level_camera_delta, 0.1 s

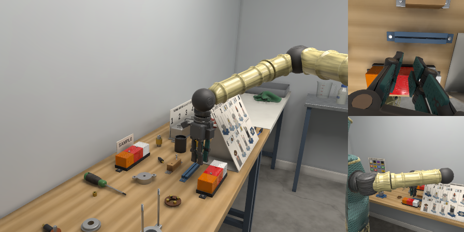R 114 480 974, 0 100 0, 67 1 74, 22. Camera 1435, 1 31 95, 100 -3 0

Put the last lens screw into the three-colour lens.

R490500523501455499500
